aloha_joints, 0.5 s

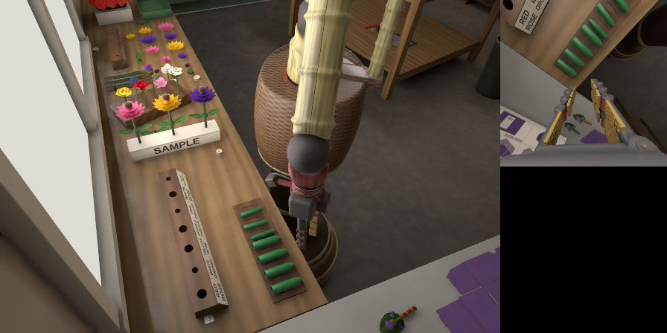R joints -7 17 38 95 11 29 -83, 545 95 1041, 0 9 -100, -99 15 2, 33. Torso joints 419. Base. Camera 1019 100 1772, -65 -20 -73, -30 96 0
[-0.131, 0.298, 0.665, 1.659, 0.191, 0.512, -1.456, 0.25, 0.419, 0.000, 0.000, 0.000]

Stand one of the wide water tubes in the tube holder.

[-0.001, 0.500, 0.715, 1.450, 0.268, 0.562, -2.246, 0.25, 0.419, 0.000, 0.000, 0.000]
